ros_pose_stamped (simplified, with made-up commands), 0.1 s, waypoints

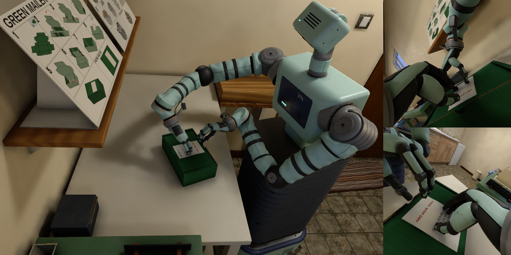R 503 -63 89, -33 -2 -94, -11 99 2, 30, tips 13 17 105, 17 61 106, 4 60 105. L 436 -75 111, 69 9 -72, -68 -27 -69, 24, tips 14 -19 105, 18 -55 105, 3 -55 105. Base. Camera 776 649 824, -29 -72 -64, -95 31 8
right_pose: {position: {x: 0.5035, y: -0.0633, z: 0.0895}, orientation: {x: 0.056, y: -0.984, z: 0.001, w: 0.169}}
right_gripper: {position: 0.0304}
right_thumb: {thumb_x: 0.0127, thumb_y: 0.0172, thumb_z: 0.1047}
right_index: {index_x: 0.0173, index_y: 0.0609, index_z: 0.1055}
right_middle: {middle_x: 0.0037, middle_y: 0.0595, middle_z: 0.1050}
left_pose: {position: {x: 0.4364, y: -0.0754, z: 0.1106}, orientation: {x: -0.748, y: 0.547, z: -0.272, w: 0.261}}
left_gripper: {position: 0.0236}
left_thumb: {thumb_x: 0.0142, thumb_y: -0.0189, thumb_z: 0.1047}
left_index: {index_x: 0.0175, index_y: -0.0549, index_z: 0.1053}
left_middle: {middle_x: 0.0032, middle_y: -0.0553, middle_z: 0.1052}
base: {forward: 0.0000, left: 0.0000, turn_left: 0.000}

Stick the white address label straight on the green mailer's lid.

right_pose: {position: {x: 0.5013, y: -0.0629, z: 0.0821}, orientation: {x: 0.056, y: -0.983, z: 0.012, w: 0.172}}
right_gripper: {position: 0.0398}
right_thumb: {thumb_x: 0.0125, thumb_y: 0.0183, thumb_z: 0.1045}
right_index: {index_x: 0.0173, index_y: 0.0607, index_z: 0.1055}
right_middle: {middle_x: 0.0027, middle_y: 0.0794, middle_z: 0.1090}
left_pose: {position: {x: 0.4086, y: -0.0468, z: 0.1185}, orientation: {x: -0.700, y: 0.616, z: -0.258, w: 0.255}}
left_gripper: {position: 0.0198}
left_thumb: {thumb_x: 0.0127, thumb_y: -0.0235, thumb_z: 0.1047}
left_index: {index_x: 0.0184, index_y: -0.0542, index_z: 0.1045}
left_middle: {middle_x: 0.0032, middle_y: -0.0560, middle_z: 0.1043}
base: {forward: -0.0006, left: -0.0002, turn_left: 0.000}
